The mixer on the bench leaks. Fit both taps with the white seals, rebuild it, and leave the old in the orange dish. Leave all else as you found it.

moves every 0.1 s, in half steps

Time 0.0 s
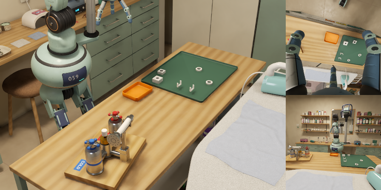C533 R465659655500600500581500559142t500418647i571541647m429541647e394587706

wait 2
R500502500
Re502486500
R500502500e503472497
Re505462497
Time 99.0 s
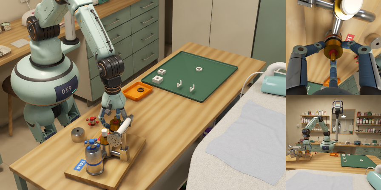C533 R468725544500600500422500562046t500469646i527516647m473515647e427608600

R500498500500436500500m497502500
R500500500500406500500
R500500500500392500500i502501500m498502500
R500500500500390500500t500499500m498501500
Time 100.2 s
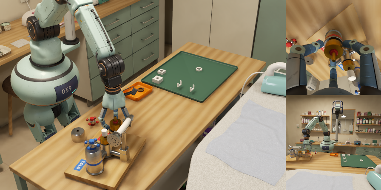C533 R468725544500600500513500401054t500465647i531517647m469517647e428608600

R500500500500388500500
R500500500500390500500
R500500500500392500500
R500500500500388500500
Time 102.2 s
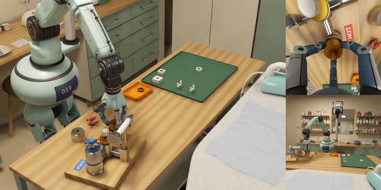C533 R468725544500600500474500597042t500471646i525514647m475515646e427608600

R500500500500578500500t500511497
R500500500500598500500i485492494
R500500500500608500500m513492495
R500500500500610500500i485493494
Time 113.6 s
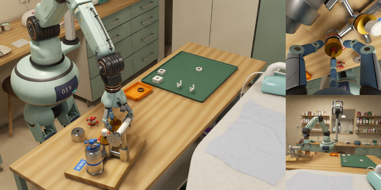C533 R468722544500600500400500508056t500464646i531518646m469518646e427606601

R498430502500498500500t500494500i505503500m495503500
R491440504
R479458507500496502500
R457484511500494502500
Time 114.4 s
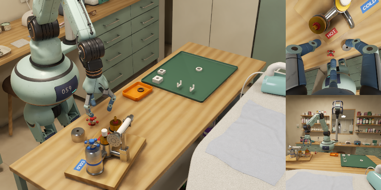C533 R449710550501600499400501502067t500458646i536521646m464521646e414593609

R410528526502492502500
R419548524502490502500
R433566521500490502500
R454578514500492502500
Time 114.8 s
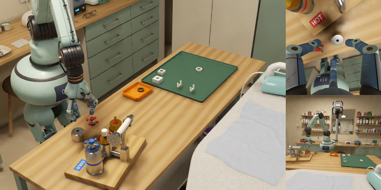C533 R431720555500600500400500495067t500458646i536521646m464521646e409592608

R473582508500494500500
R488566503498496500500
R496544501498496500500
R500520500500498500500
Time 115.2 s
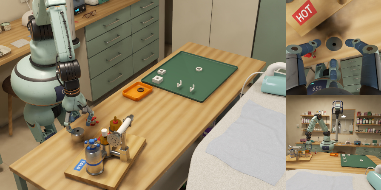C533 R427735556500600500400500491067t500458646i536521646m464521646e411598600

hold
hold
R498520500
R498540498
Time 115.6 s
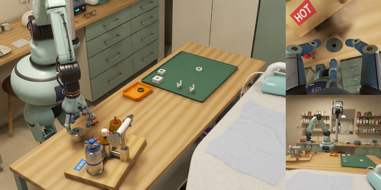C533 R427737556500600500400500491067t500458646i536521646m464521646e411599599

R498546498
R500538500
R500522500
hold
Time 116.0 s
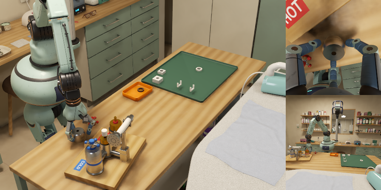C533 R427745556500600500400500491067t500458646i536521646m464521646e413605594

hold
Rt500504500i496498500m504498500
R500500500500498500500
Ri496498500
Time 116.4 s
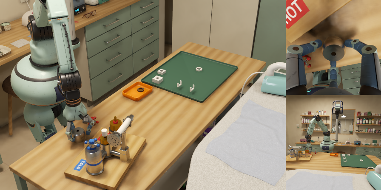C533 R427745556500600500400500490061t500461646i533519646m467519646e413604594

Rt500504500i496497500m504498500
Ri496497500m504498500
Rt500504500m504498500
Rt500499500i500500501m504498500
Rt500501500i496498499m503498499
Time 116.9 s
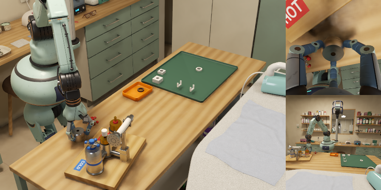C533 R427745556500600500400500490055t500464646i531518647m470518646e413604594

Rt500506499i491495497m508495498
Rt500511498i485491495m512493496
Rt500511497m512493496
Rm512493496
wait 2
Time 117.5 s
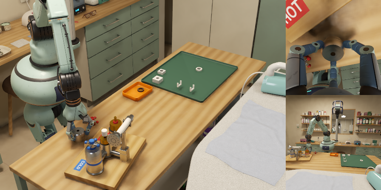C533 R427745556500600500400500490052t500465646i529517646m471516646e413605594

R500480500
R500458500
R500430500
R502410502
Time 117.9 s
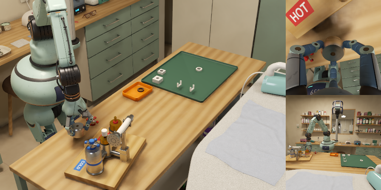C533 R427736556500600500401500490052t500465646i529517646m471516646e411599599

R518404496
R537412490
R562426482i488491495
R579444476
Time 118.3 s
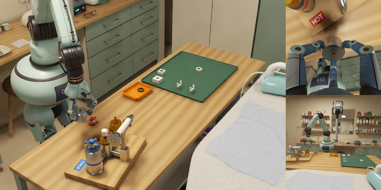C533 R435717554500600500400500490052t500465646i529517646m471516646e410591609

R589454474
R592458473500500500500
R590460474
R587462475
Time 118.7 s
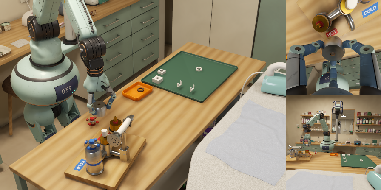C533 R455707548499600500400499490052t500465646i529517646m472516646e417594609

R575470477
R557484481
R532510489
R515534495
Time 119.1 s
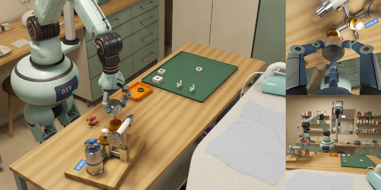C533 R467705544499600500400499490052t500465646i529517646m472516646e423599606

R504548499
R500550500
R500544500
R500536500
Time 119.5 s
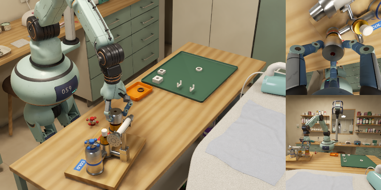C533 R468714544500600500400500490052t500465646i529517646m472516646e425603603

R500522500
Ri488490496
hold
hold
R498502500
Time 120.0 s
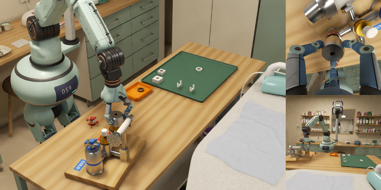C533 R468717544500600500400500490052t500464646i530516646m472516646e426604602

R498506500
R498510500
R498514498i487492496m510494497
R498514498
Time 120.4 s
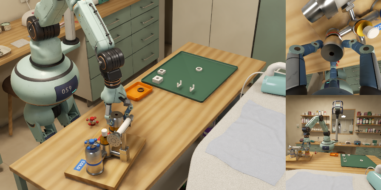C533 R468719544500600500400500490052t500463646i530515646m472515645e426605602

R500500500
R498496500i488493497m509495498
hold
hold
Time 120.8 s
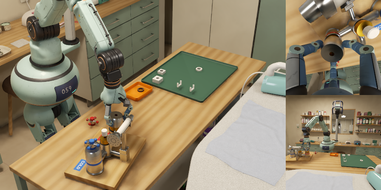C533 R468719544500600500400500490052t500463646i530516646m472516646e426605602

Rt500512497i489491496m510493496
hold
hold
R498502500
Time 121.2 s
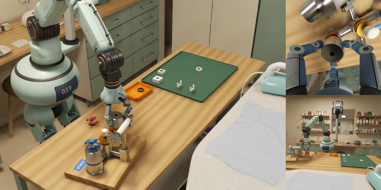C533 R468719544500600500400500490052t500464646i530516646m472516646e426605602

R498504500
R500506500
R500506500
R500506500
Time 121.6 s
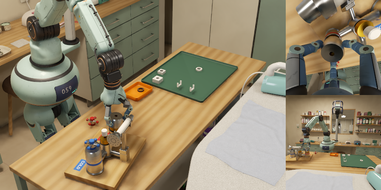C533 R467720544500600500400500490052t500464646i530516646m472516646e426605601

R500506500
R500506500
R500508500
R500500500
hold
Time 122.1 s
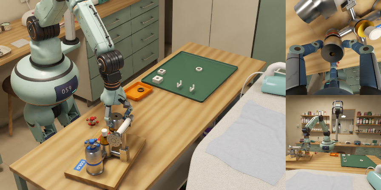C533 R467720544500600500400500490052t500463646i530516646m472516646e426605601

hold
Rm509493497
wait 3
R500502500
R500506500
R500508500
R500510500
R500500500
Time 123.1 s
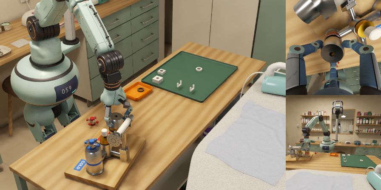C533 R467720544500600500400500490052t500463646i530516646m472515646e426606601

Ri489491496m508493498
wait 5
R500502500
R500504500
hold
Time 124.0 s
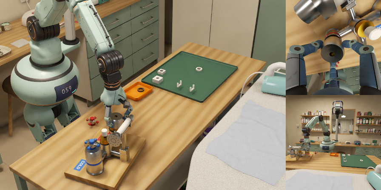C533 R467720544500600500400500490052t500463646i530516646m471515646e426606601

R500504500
hold
R500502500
R500500500
R500500498
R500498500
R498498502
R498502500
hold
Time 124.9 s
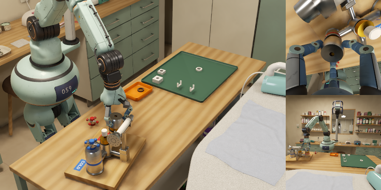C533 R467720544500600500400500490052t500463646i529516646m471515646e426605601

R498504500
R500506500
hold
R498504500
R500500502
R503500503
hold
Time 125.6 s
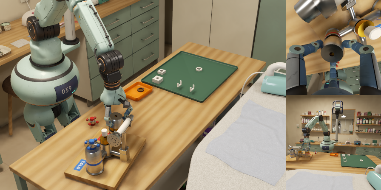C533 R467720544500600500400500490052t500463646i530516646m471515646e426605601

R502498500t500513496i489490496m508494497
R504500499
R504502499
R502504500
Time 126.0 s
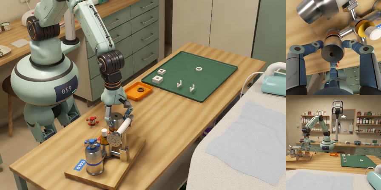C533 R468720544500600500400500490052t500464646i530516646m471516646e426606601

hold
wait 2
R499500496
hold
R502500498
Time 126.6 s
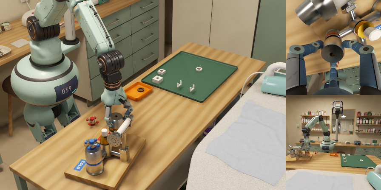C533 R468720544500600500400500490052t500464646i529516646m471516646e426606601

R500498498
R498498498
R498502498
R498504498
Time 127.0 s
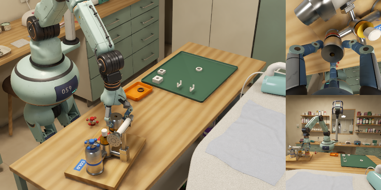C533 R468720544500600500400500490052t500464646i529516646m471516646e426606601

R498506498
hold
hold
R500504500
Rt500512497i490489496
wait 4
R496502501
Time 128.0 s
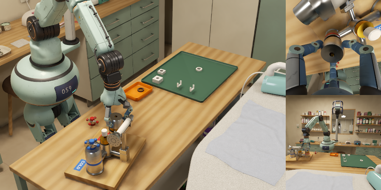C533 R467720544500600500400500490052t500464646i529516646m471515646e426606601

hold
R498500500
R497498503
R497500503
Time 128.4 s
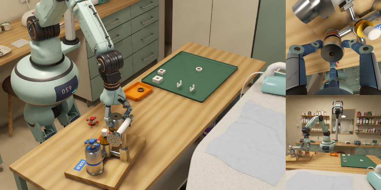C533 R467720544500600500400500490052t500463646i530515646m472515646e426605601

R499498504
R498498502
hold
R500502498
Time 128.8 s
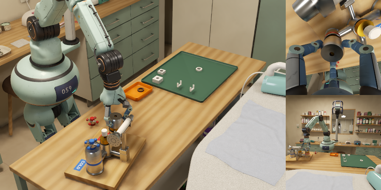C533 R467720544500600500400500490052t500463646i530515646m472515646e426605601

R500504498
R500506500
R498506500
hold
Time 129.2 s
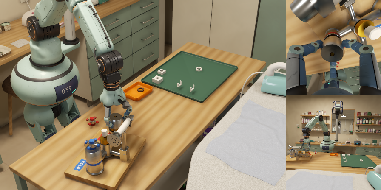C533 R467721544500600500400500490052t500463646i530515646m472515646e426606601

R500504500
R500504500500500500500
R500504500500500498500
R498504500501500496500
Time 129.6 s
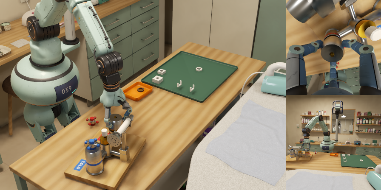C533 R467722544501600500400501490052t500463646i530515646m472515646e426606601

hold
R500502500500500498500
R500504500
R500504498
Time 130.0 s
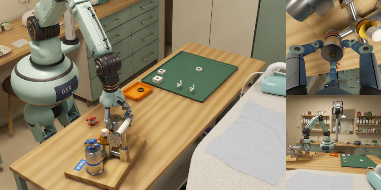C533 R467723544503600500401503490052t500463646i530515646m472515646e426606600

R500504500
R500504500
R500504500
R500504500
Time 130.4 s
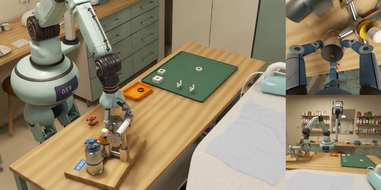C533 R467724544503600500401503490052t500463646i530515646m472515646e426606600

R500504500
R500504500
R500504500
R500504500
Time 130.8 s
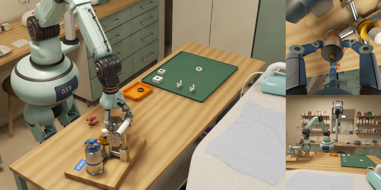C533 R467724544503600500401503490052t500463646i530515646m472515646e426607600

R500506500
R500506500500500498500
R500506500
R500506500500500498500
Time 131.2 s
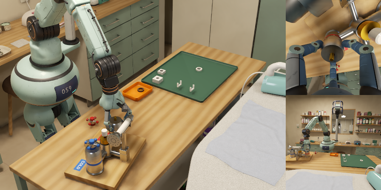C533 R467725544504600499401504490052t500464646i530515646m472515646e426607600

R500506500500500498500i488491496m507494498
R500506500500500498500
R500506500500500498500
R500500500500500500500
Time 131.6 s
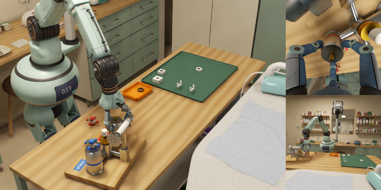C533 R467725544506600499401506490052t500463646i530515646m471515646e425606600

hold
hold
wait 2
Ri489491496
R502500500501500506500t500506499i495495499m503497499
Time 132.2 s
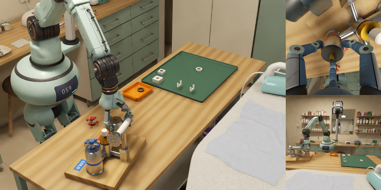C533 R467725544506600499401506490052t500463646i530515646m471515646e426606600

R502500500503500512500t500499500i501500500m499500500
Rt500497500i502501500m498501500
R500500500501500504500t500495500i504502500m496502500
hold
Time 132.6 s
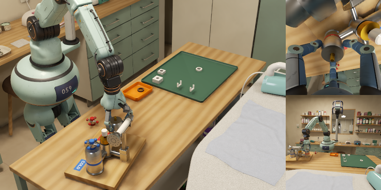C533 R467725544500600500401500490057t500461646i532517647m469516646e427608600

Rt500498500i503502500m497502500
R500498500t500501500i503502500m497503500
R500480500t500501500i502502500
R500458500t500505501i494498500m506498500
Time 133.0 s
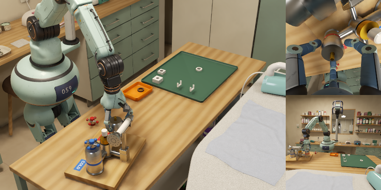C533 R467723544500600500401500490064t500459646i535519647m466519646e427607600

R500438500500502500500t500511500i489495500m511495500
R498434502500504500500t500511500i489495500
R492454512500506500500t500512500i489494500m510494500
R481482525500508500500t500509500i496498500m503498500
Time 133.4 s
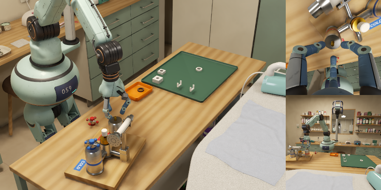C533 R466711545500600500400500493041t500471646i524514647m476514646e423601605

R466512542500508500500t500503499i495497498m505497498
R452530560500510500500t500504500i496498500m504498500
R444538572500512500500t500502499i495497499m504498499
R439542577500514500500t500507498i492495497m508496497
